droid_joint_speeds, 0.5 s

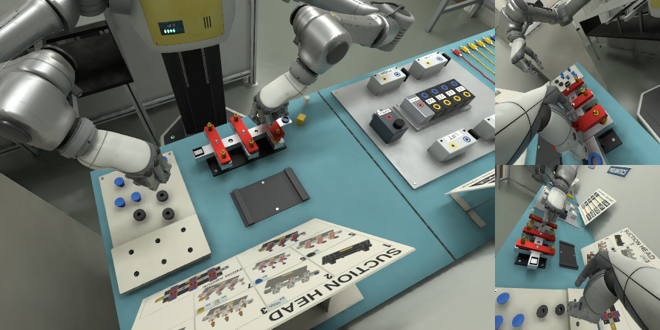R joints 66 61 -44 115 96 -70 -4, 607 -145 153, 0 0 -100, 34 94 0, 18, tips 15 27 134, 17 75 135, 7 47 80, -11 44 71. L joints 45 62 -31 138 91 -74 -2, 474 150 86, 0 1 -100, -18 98 1, 11, tips 17 -32 122, 18 -68 123, 7 -48 67, -11 -47 60. Torso joints 629. Base. Camera 911 -21 642, -50 13 -86, 25 97 0

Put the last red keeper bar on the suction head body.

[0.00, 0.00, 0.00, 0.00, 0.00, 0.00, 0.00, 0.82, 0.000, 0.000, 0.000, 0.000, 0.000, 0.000, 0.000, 0.000, 0.000, 0.000, 0.000, 0.000, -0.06, -0.02, -0.04, 0.00, -0.08, 0.03, -0.03, 1.00, 0.000, 0.000, 0.000, 0.000, 0.000, 0.000, 0.000, 0.000, 0.000, 0.000, 0.000, 0.000, 0.000, 0.000, 0.000, 0.000]
